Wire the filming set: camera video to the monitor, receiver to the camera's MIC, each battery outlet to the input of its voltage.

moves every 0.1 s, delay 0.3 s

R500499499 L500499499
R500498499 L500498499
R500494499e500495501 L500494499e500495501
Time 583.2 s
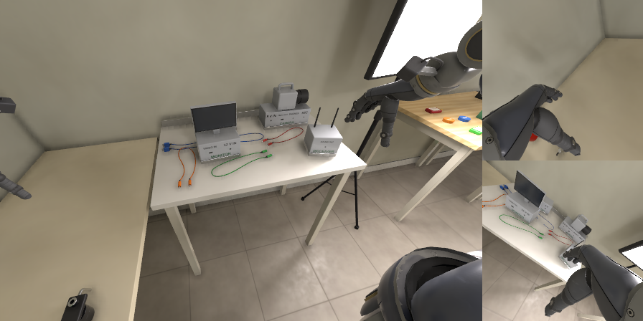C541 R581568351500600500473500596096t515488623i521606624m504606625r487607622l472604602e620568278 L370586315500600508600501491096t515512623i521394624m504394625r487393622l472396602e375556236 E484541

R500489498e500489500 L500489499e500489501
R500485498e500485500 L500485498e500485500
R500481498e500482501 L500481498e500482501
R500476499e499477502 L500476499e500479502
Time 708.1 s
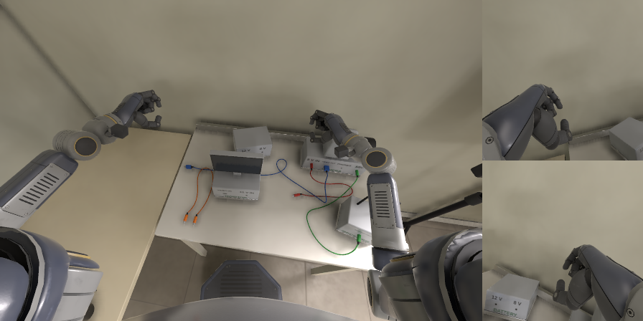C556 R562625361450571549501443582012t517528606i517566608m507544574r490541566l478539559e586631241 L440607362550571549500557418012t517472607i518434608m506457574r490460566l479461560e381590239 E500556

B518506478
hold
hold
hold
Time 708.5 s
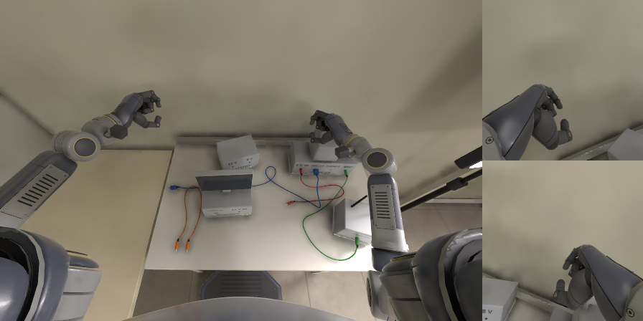C556 R562625360450571549501443582012t517528606i517566608m507544574r490541566l478539559e585631240 L440607361550571549500557418012t517472607i518434608m506457574r490460566l479461560e380589240 E500556

hold
hold
hold
hold
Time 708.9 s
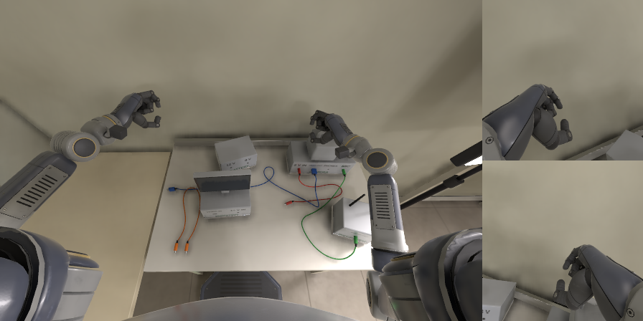C556 R562624361450571550501443582012t517528606i517566608m507544574r490541566l478539559e584631243 L439606361550571550500557418012t517472607i518434608m506457574r490460566l479461560e379590245 E500556

hold
hold
hold
R497505496498498500500t500496500i500504500
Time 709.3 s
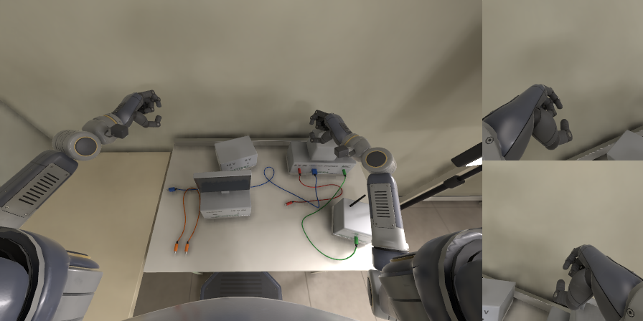C556 R562625361450571549501443582012t517528606i517566608m507544574r490541566l478539559e585631242 L439607362550571549500557418012t517472607i518434608m506457574r490460566l479461560e380590244 E500556

R492512495495495501500t498487502i498512500
R485519492492492501500t498486503i498513503
R480525488490490501500
R479529486488489501500
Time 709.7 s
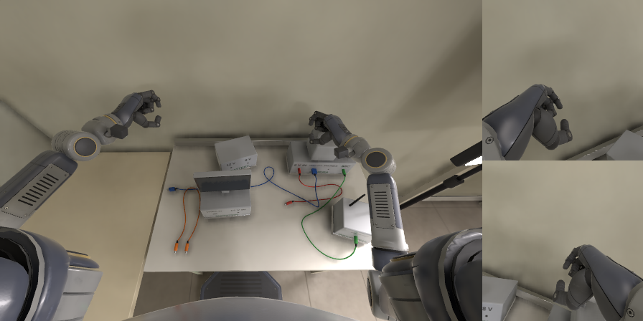C556 R561626361450572548500444583014t517527606i517567608m507544574r490541566l478539559e585631243 L439606362550571550500557418012t517472607i518434608m506457574r490460566l479461560e380590245 E500556

R478530485488488502500
R478530485488488502500e509495508
R477530486488488501500
R478530487488488501500
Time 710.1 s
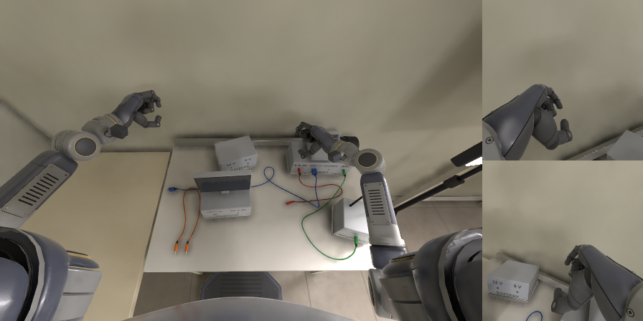C556 R551638355442577526486459590034t515513609i515580611m507544574r490541566l478539559e586630243 L439606362550571550500557418012t517472607i518434608m506457574r490460566l479461560e380590245 E500556

R477530487488488501500
R477530486488488501500
R477530486488488502500
R477530486488488502500
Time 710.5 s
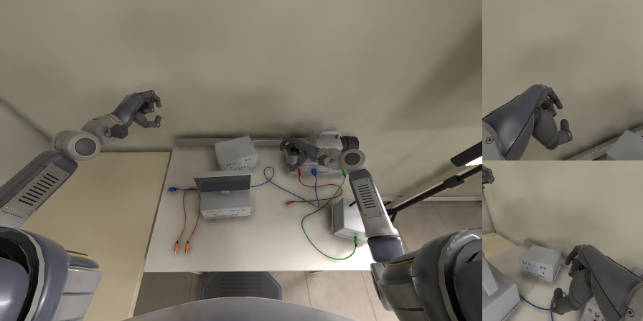C556 R541652348437578500470476592034t515513609i515580611m507544574r490541566l478539559e589629247 L439606362550571550500557418012t517472607i518434608m506457574r490460566l479461560e380590245 E500556

R477530486488488501500e502494525
R477531486488488501500e500493527
R477531487488489501500
R476529488489490501500
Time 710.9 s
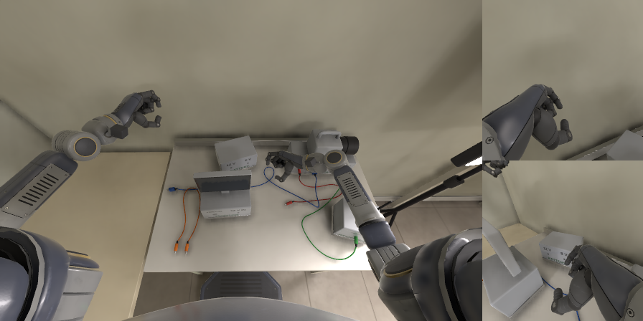C556 R531665342437574477455490589034t515513609i515580611m507544574r490541566l478539559e590627255 L439606362550571550500557418012t517472607i518434608m506457574r490460566l479461560e380590244 E500556

R476527489492492501500
R476523492495495500500
R478518495498498500500
R483513497
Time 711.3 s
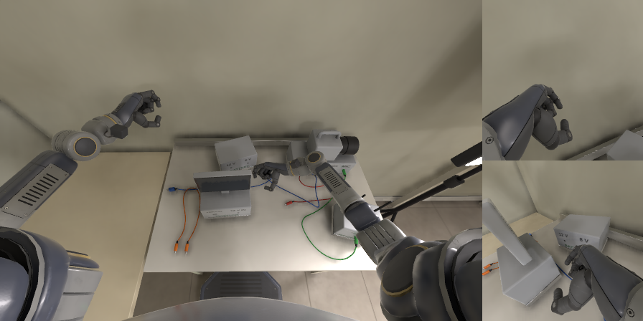C556 R519680335443566451439506579034t515513609i515580611m507544574r490541566l478539559e587625267 L439606361550571550500557418012t517472607i518434608m506457574r490460566l479461560e380590244 E500556

R489508497
R495503494
R500501491
R503500488
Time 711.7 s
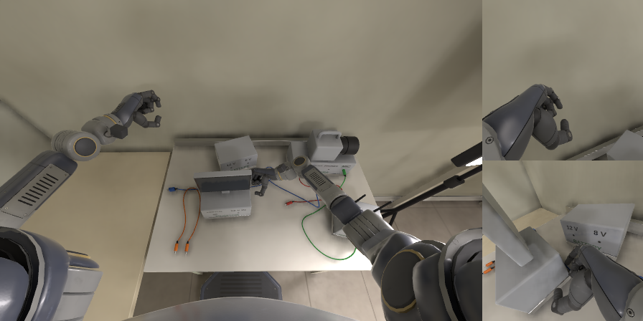C556 R511687333445564447436509576034t515513609i515580611m507544574r490541566l478539559e581625273 L439606361550571550500557418012t517472607i518434608m506457574r490460566l479461560e380590244 E500556

R504500484e506503488
R503500481i501494500
R503500478i501490499
R503500475i502484499
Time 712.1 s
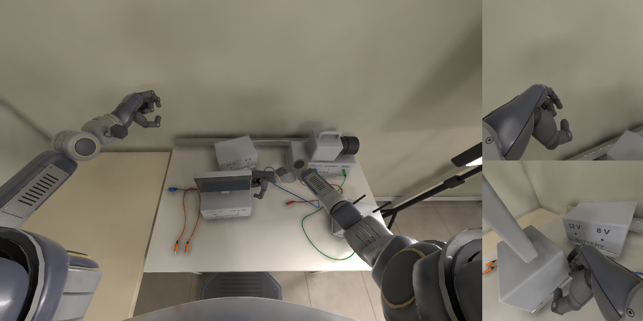C556 R511687330444564448437508577037t515513609i514587611m507544574r490541566l478539559e581627270 L439606361550571549500557418012t517472607i518434608m506457574r490460566l479461560e380590244 E500556

R503501473i503478499
R503501472i504472499
R503501470i504468498
R502501470i505465496
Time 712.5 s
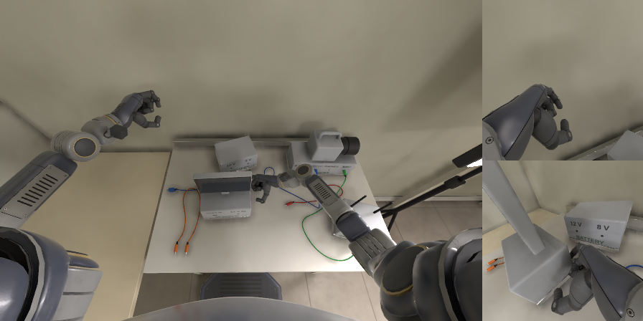C556 R513687324443565450439507579043t515513609i513599610m507544574r490541566l478539559e583628261 L439607361550571549500557418012t517472607i518434608m506457574r490460566l479461560e380590242 E500556

R501501472i506463494
R499500479i505469493
R497500488i504475493
R497502498i503482495
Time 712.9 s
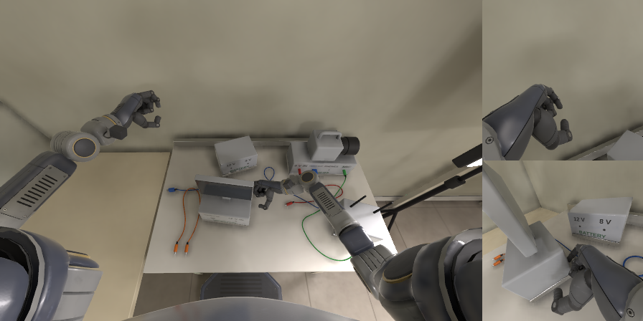C556 R515687318443565450439508579037t515513609i514586610m507544574r490541566l478539559e582631253 L439606360550571549500557418012t517472607i518434608m506457574r490460566l479461560e380590242 E500556

R497502505i502486496
R498501504i501494499
Ri500502502
Ri497514505
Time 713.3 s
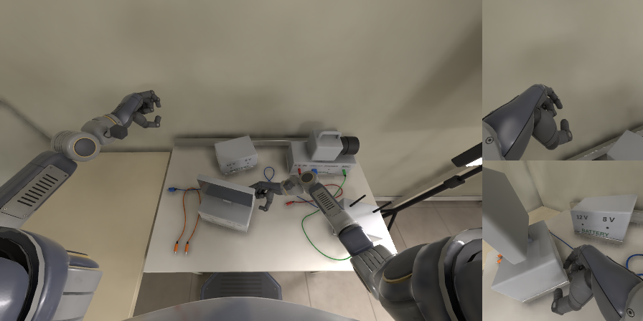C556 R515688318444564447437509577026t515513609i518564606m507544574r490541566l478539559e582631254 L439606361550571550500557418012t517472607i518434608m506457574r490460566l479461560e380590243 E500556

Ri497517505
Ri498514503
hold
hold
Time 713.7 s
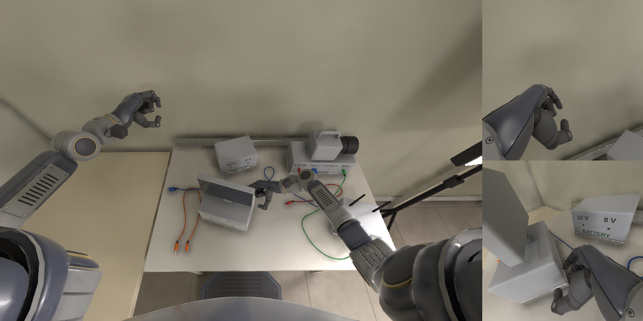C556 R514688319444564447436508577029t515513609i517570609m507544574r490541566l478539559e582630258 L439606362550571550500557418012t517472607i518434608m506457574r490460566l479461560e380590245 E500556

R502500498
hold
hold
hold
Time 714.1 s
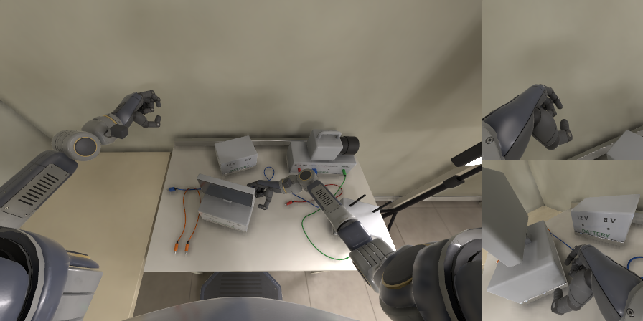C556 R514688319445564447436508577034t515513609i516580611m507544574r490541566l478539559e582630258 L439606362550571550500557418012t517472607i518434608m506457574r490460566l479461560e380590244 E500556

R506495501
R512489502t501504497i501497497
R513477502t502512497i502489497e512495499
R510465500501499500500t501512498i501489498
R503456497501498499500t501511499
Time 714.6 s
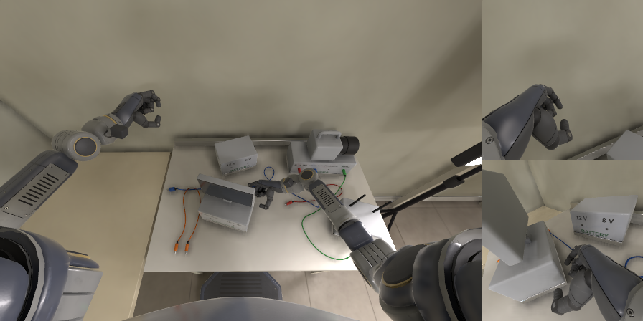C556 R516687320445564447436508577033t515513609i516579610m507544574r490541566l478539559e583630257 L439606362550571550500557418012t517472607i518434608m506457574r490460566l479461560e380590244 E500556

R495451495501498499500i500495500
R491449494501498500500t500501498i501493497m500500499r500500499e511494501
R491448493502498500500t499494500i500498500m499500500r500500501e513492505
R491448493502498499500t500500501r500500501
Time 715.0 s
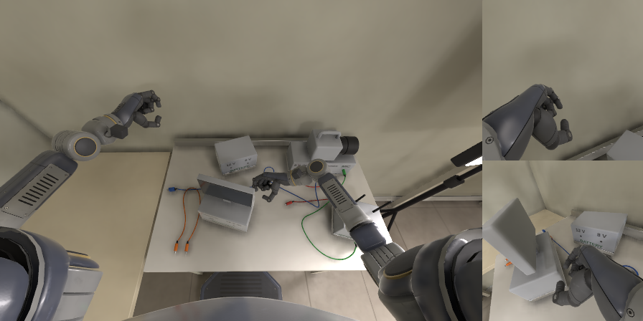C556 R519670320446566447435508576014t517527607i517568608m507544574r490541566l478539559e587628255 L439606362550571550500557418012t517472607i518434608m506457574r490460566l479461560e380590244 E500556

R490449493502498499500t501506499i501494499m500500499r500499500
R486454491502497499500t502519492i503482490m500500497r500500497l500500498 L501499499
R481460487503495499500t500502499i500498499m500500501r500500499l501500500
R470472481506493498500t500495503i497509504m500500502r500500501e502492520
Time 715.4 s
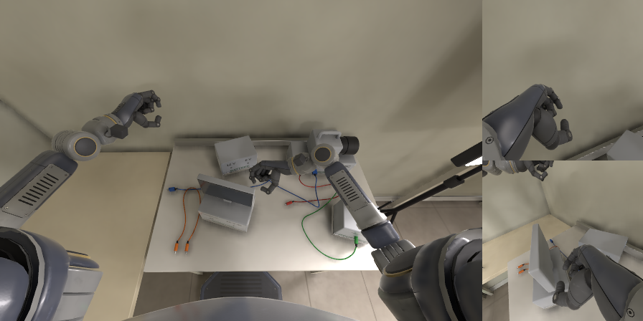C556 R515647317449568448433507574013t517526607i518565608m506544574r490540566l478539559e593625256 L439606362550571550500557418012t517472607i518434608m506457574r490460566l479461560e380590245 E500556

R461484477508492497500i495512506l500500501e497494522
R456492474508491496500t500496502l500500501e490496524
R455496472508491496500e485496527
R455500472509491497500e482496528
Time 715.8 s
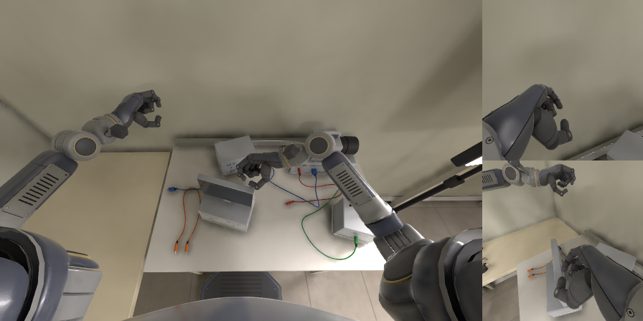C556 R504632311456574449427504568007t518531606i520562607m506544574r490540566l479539559e595621264 L439606362550571550500557418012t517472607i518434608m506457574r490460566l479461560e380590245 E500556

R456504473509491497500
R458511474509491496500
R462520476508492496500
R467530479507494497500
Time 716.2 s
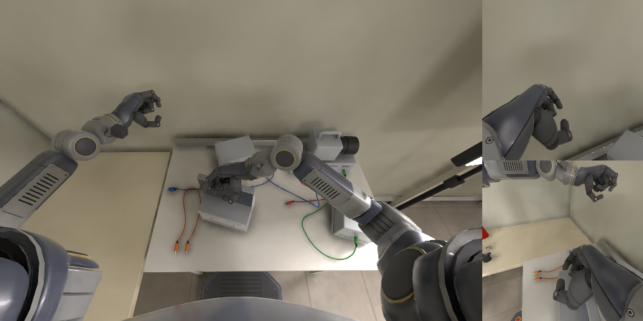C556 R484632300468583453418501557010t518529607i518565608m506544574r490540566l479539560e589619276 L439606362550571550500557418012t517472607i518434608m506457574r490460566l479461560e380590245 E500556

R472538481506495498500
R475542483505495499500
R477543484505495498500e481506498
R478544485505495498500e480504500
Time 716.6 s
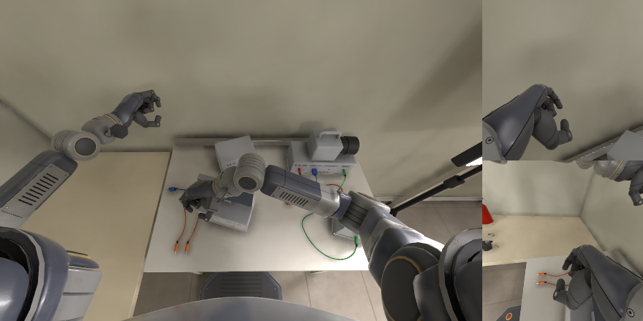C556 R468643290478589460412500547010t518529607i518565608m506544574r490540566l479539560e577620284 L439606362550571550500557418012t517472607i518434608m506457574r490460566l479461560e380590244 E500556

R477544486505495498500e478505499
R477544485505495498500e475505499
R478544485505496498500e474504499
R480543487505497499500e474503499
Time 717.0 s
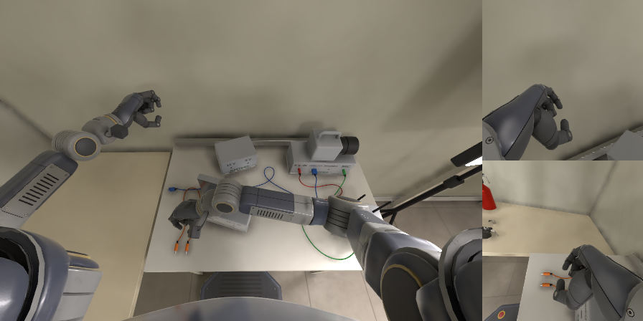C556 R457662284485592465408500540010t518529607i518565608m506544574r490540566l479539560e568623284 L439606362550571550500557418012t517472607i518434608m506457574r490460566l479461560e380590245 E500556

R483540489504497499500
R490531494
R497521498501499500500
R501510499
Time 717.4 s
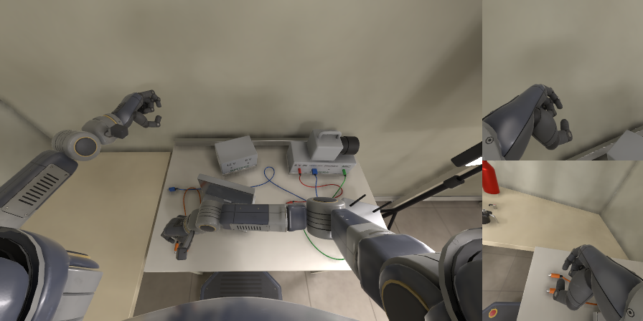C556 R447682277490595471406500533010t518529607i518565608m506544574r490540566l479539560e556624284 L440606362550571550500557418012t517472607i518434608m506457574r490460566l479461560e380590245 E500556

hold
hold
hold
R496506503500499500500
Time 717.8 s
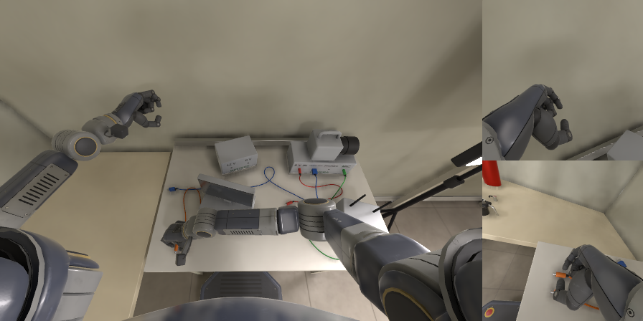C556 R445690276491596472405500531010t518529607i518565608m506544574r490540566l479539560e551625283 L440606362550571550500557418012t517472607i518434608m506457574r490460566l479461560e380590245 E500556

R493513506500498500500
R492516507501497500500
R492516506501497500500
R494514504
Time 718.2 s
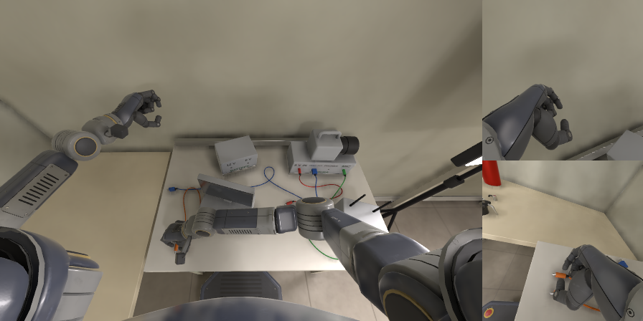C556 R443692278491596472405500530010t518529607i518565608m506544574r490540566l479539560e550624284 L440606362550571550500557418012t517472607i518434608m506457574r490460566l479461560e380590245 E500556

R497510503
R497507501
R496505500
R496505500
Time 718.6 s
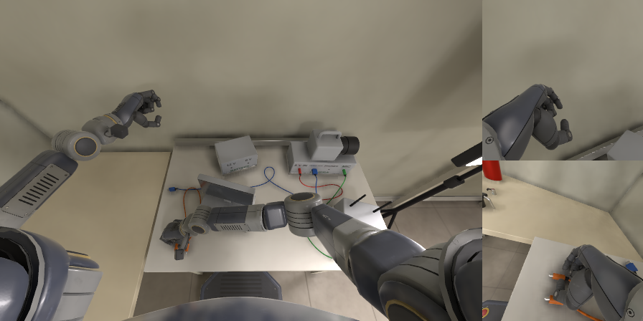C556 R440699280493596472404501527010t518529607i518565608m506544574r490540566l479539560e543622285 L440606362550571550500557418012t517472607i518434608m506457574r490460566l479461560e380590245 E500556

R496503500500500501500t499499500
hold
Ri499501500
hold
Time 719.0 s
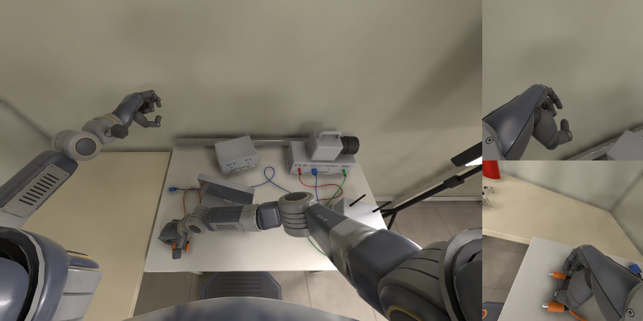C556 R438700281493596472404501527010t518529607i518564608m506544574r490540566l479539560e539621285 L440606362550571550500557418012t517472607i518434608m506457574r490460566l479461560e380590245 E500556

Rt499505500i500495500
Rt500505500
Ri501495500
Rt500502500i501495500
Ri501495500
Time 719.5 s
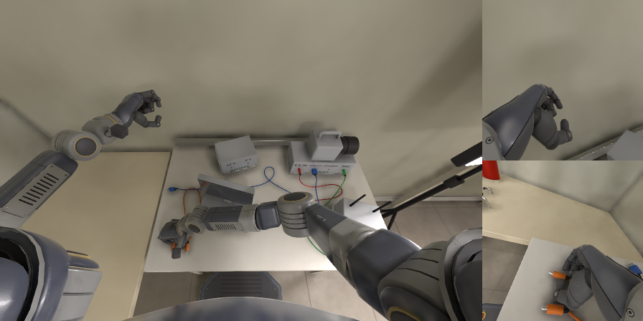C556 R437700281492596472404500527007t517531606i518562608m506544574r490540566l479539560e538621285 L440606362550571550500557418012t517472607i518434608m506457574r490460566l479461560e380590245 E500556

Rt499502500i500495500
Rt501505497i501494496m500500499r500500499l500500499
Rt502513492i503488491m500500497r500500497l500500497
Rt502516490i503485489
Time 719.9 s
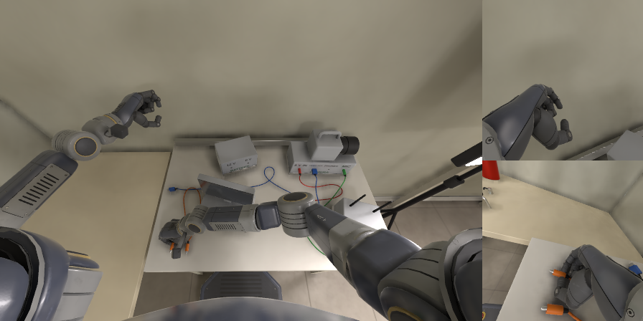C556 R437700281492596472404500527002t518533606i519558608m506544574r490540566l479539560e538621285 L440606362550571550500557418012t517472607i518434608m506457574r490460566l479461560e380590245 E500556

Rt501511494i502490494m500500497r500500497l501500497
R501496499t500506497i501494497m500500497r500500497
R501492499m500500497r500500497l501501498
R501484499m500500497r500500497l500500498e504495507
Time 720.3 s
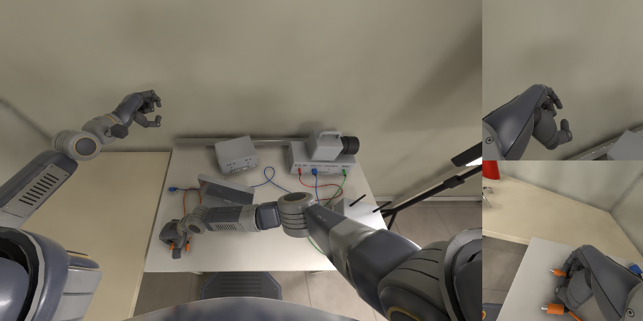C556 R438701281492596472404500527000t518535605i519556606m506544572r490540563l479539557e539621285 L440606362550571550500557418012t517472607i518434608m506457574r490460566l479461560e380590245 E500556

R501475499m500500497r500500497l500500498
R501477499
R501488499m500500497r500501498l500501498
hold
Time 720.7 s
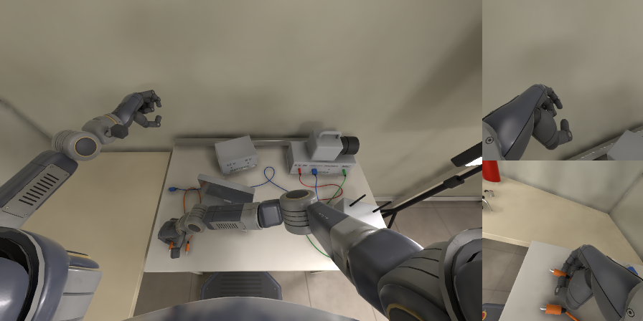C556 R438696281492596472404500527000t518535605i519556607m506544568r491540560l479540554e540620287 L440606362550571550500557418012t517472607i518434608m506457574r490460566l479461560e380590245 E500556

hold
Rm500501498r499501499l500501499
hold
hold
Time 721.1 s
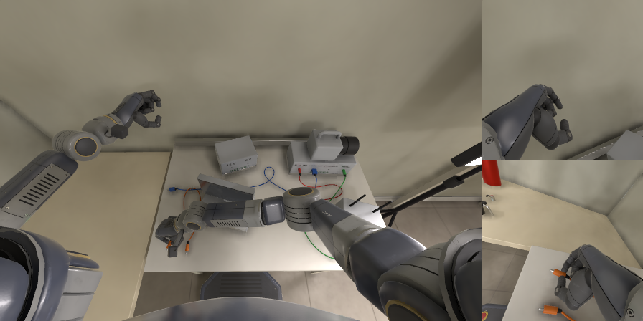C556 R437691281492596472404500527000t518535605i519556607m506544565r491541558l479540552e542620288 L440606362550571550500557418012t517472607i518434608m506457574r490460566l479461560e380590245 E500556

Rr500501499
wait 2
R501494504500503500500 L496504498
R502487509499507499500 L489510498
R502478515498511498500 L480518497
R502471521497514497500 L473524496
R502468524496516496500 L470526496
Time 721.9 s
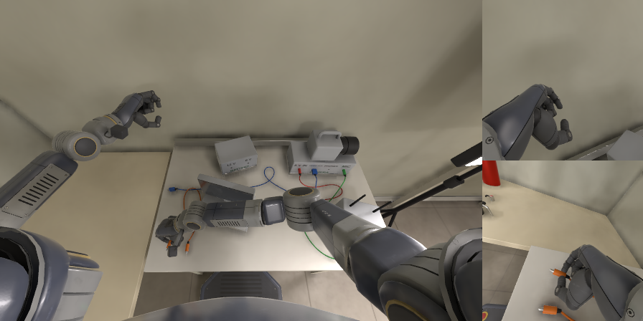C556 R437690282492596472404500529000t518535605i519556607m506545563r490542556l478541551e542620288 L439607361550571549500557418012t517472607i518434608m506457574r490460566l479461560e380590244 E500556

R503468524496517496500e500492510 L471526496
R503468525497517496500e499490511 L478521497
R502468525497517497500e497490510 L486513498
R502470524496517497500e495489510 L494505498
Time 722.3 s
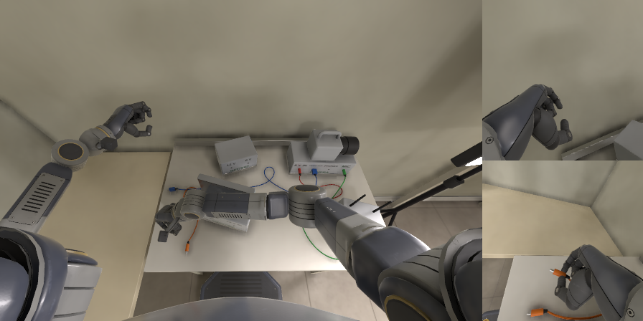C556 R438679291490595469412506548000t518535605i519556607m506545563r490542556l478541551e545618290 L427617361550571550501557418012t517472607i518434608m506457574r490460566l479461560e389605238 E500556

R503474524496517496500
R503481523497517496500 L501499499
R502489523497517497500
R502495524497517497500t501509496i502491496r500501500
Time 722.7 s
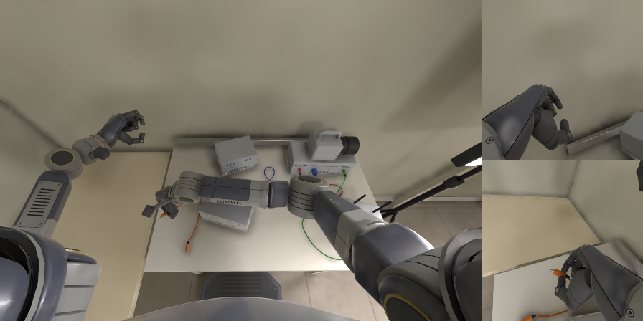C556 R439665302486594467429513569000t518535605i519556607m506545563r490542556l478541551e544614295 L420624360550571549500557418012t517472607i518434608m506457574r490460566l479461560e393611236 E500556

R503499525497516496500
R503502524497516496500
R503502524497517497500
R504502523497517497500e488490504
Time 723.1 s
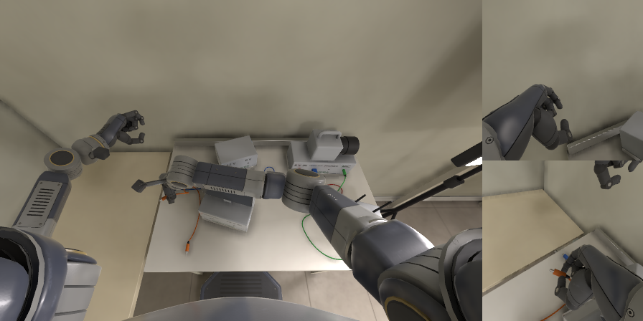C556 R439659313482593466450521584000t518535605i519556607m506545563r490542556l478541551e540611297 L420624360550571550500557418012t517472607i518434608m506457574r490460566l479461560e393611237 E500556

R505502523497517497500
R506502521497517496500
R509502520496517497500
R513502518496517498500
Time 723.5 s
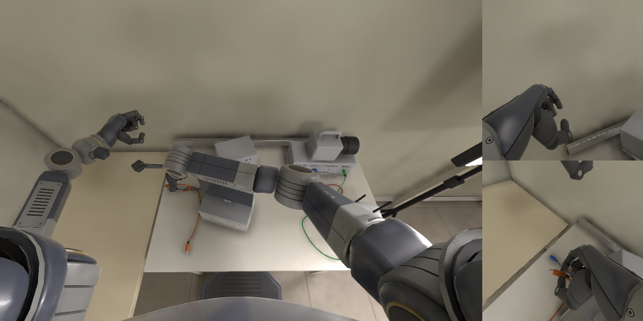C556 R440660325479592467475528593000t518535606i520556607m506545563r490543556l478541551e536607298 L420624360550571549500557418012t517472607i518434608m506457574r490460566l479461560e393611237 E500556

R517502517497517499500
R519502515497517501500
R522502513496517503500
R523502512496516503500
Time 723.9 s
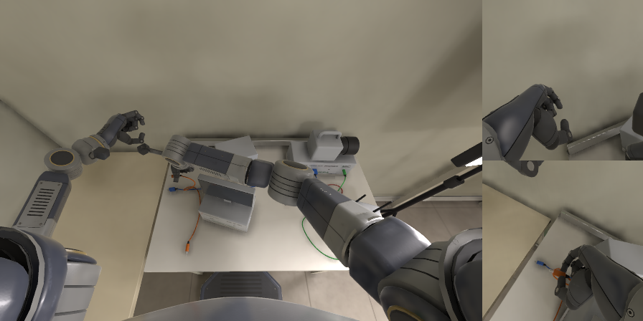C556 R443662333475591467498534594000t518535606i520556607m506545563r490543556l478541551e532605299 L420624360550571549500557418012t517472607i518434608m506457574r490460566l479461560e393611236 E500556

R524502511496516503500e515505501
R524502509496517503500e516505501
R524502507496517503500
R525503504496517502500
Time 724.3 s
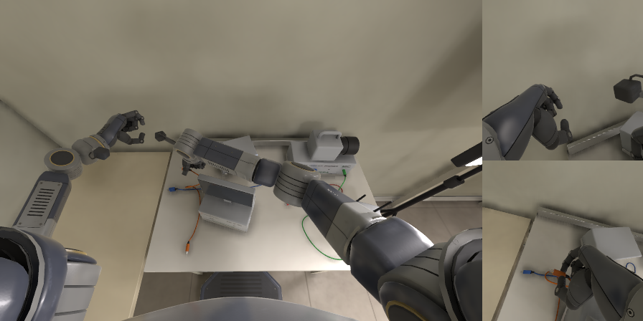C556 R452663341463588470524540588000t518535606i520556607m506545563r490543556l478541551e537607299 L420624360550571549500557418012t517472607i518434608m506457574r490460566l479461560e393611236 E500556

R526502502496517502500
R526502499496517503500
R527503497496516503500
R527505496496516503500
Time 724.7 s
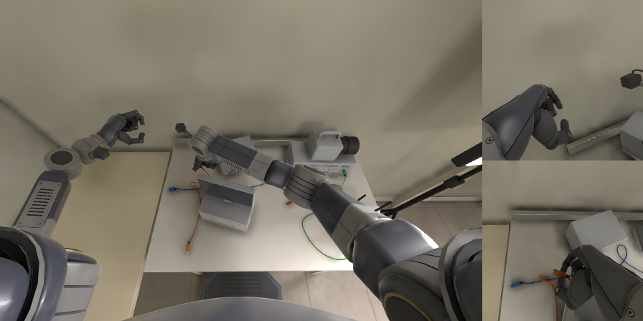C556 R462664345452584476544547576000t518535606i520556607m506545563r490543556l478541551e544610298 L420624360550571549500557418012t517472607i518434608m506457574r490460566l479461560e393611236 E500556

R527507496496517503500
R526510495496517502500e515511488
R526513495496517502500e514511487
R526517495496517503500e513512483
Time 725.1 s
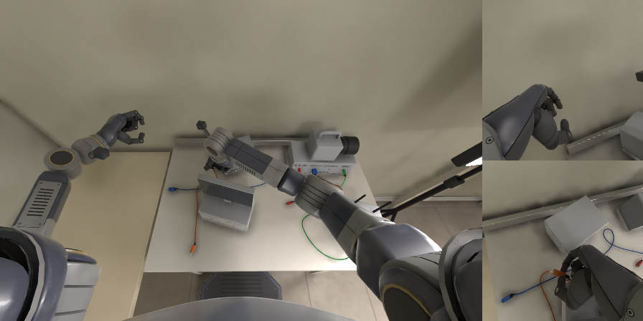C556 R472665345444581483558553562000t518535606i520556607m506545563r490543556l478541551e552616293 L420624360550571549500557418012t517472607i518434608m506457574r490460566l479461560e393611236 E500556

R526520495496516503500
R525525496496515503500
R522530497497514502500
R515529502498511501500
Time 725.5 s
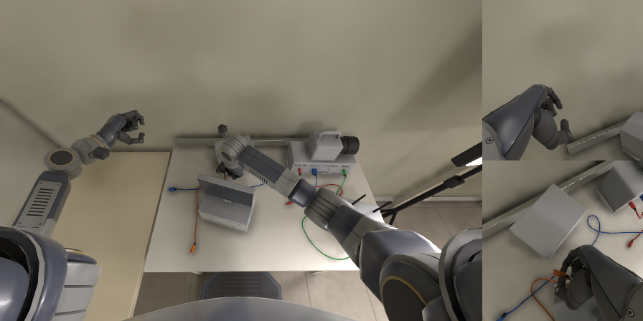C556 R483670344438578494570559541000t518535606i520556607m506545563r490543556l478541551e559622286 L420624360550571549500557418012t517472607i518434608m506457574r490460566l479461560e393611236 E500556

R508523507498507501500
R502513510499503501500t502510495i501490495
R499503510500501500500i501491495
R499499505i499491495
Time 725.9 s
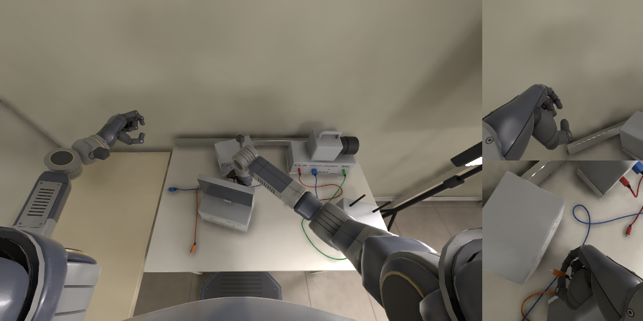C556 R493684344434575505574564520000t518535606i520556607m506545563r490543556l478541551e561627279 L420624360550571550500557418012t517472607i518434608m506457574r490460566l479461560e393611237 E500556

R500499500
hold
hold
hold
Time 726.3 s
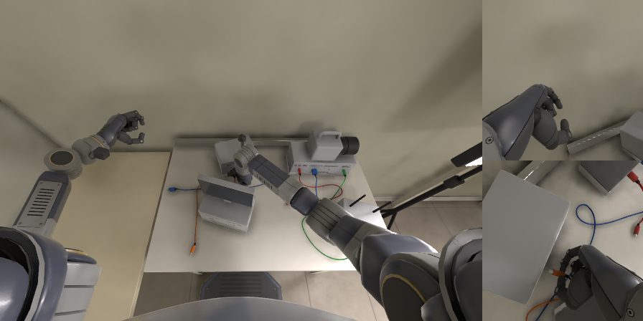C556 R493687348434575507575564517000t519535606i521556608m506545563r490543556l478541551e559625281 L420624360550571549500557418012t517472607i518434608m506457574r490460566l479461560e393611236 E500556

hold
L509504501498501500500t500495500i500505500
L518510502494502499500
L530517504490502498500i500504500e487485516
